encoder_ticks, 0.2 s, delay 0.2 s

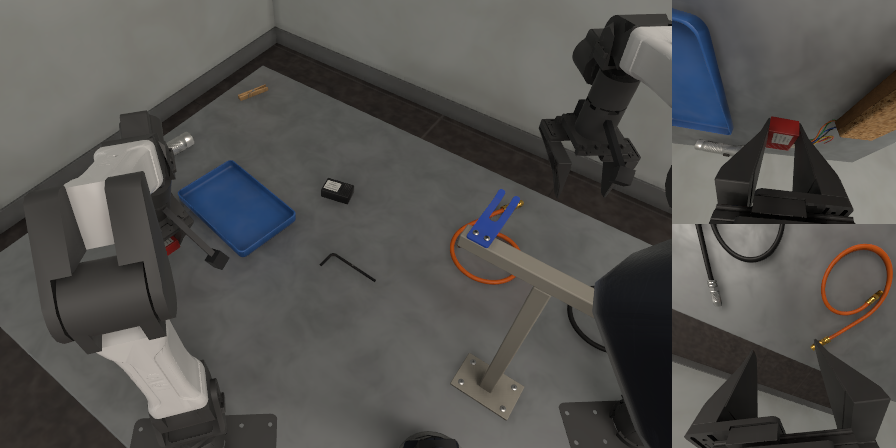R joints 0 27 73 83 89 0, 397 -296 117, -4 1 -100, 0 100 1, 75. L joints -13 -2 122 38 103 30, 356 384 54, 29 29 -91, -70 71 0, 34. Camera -159 125 741, 63 -2 -78, -4 -100 0
2052,2355,2873,2991,3063,2051,75,1903,2031,3437,2484,3217,2385,34

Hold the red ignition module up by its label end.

2052,2355,2873,2991,3063,2051,75,1906,2037,3416,2500,3217,2387,24
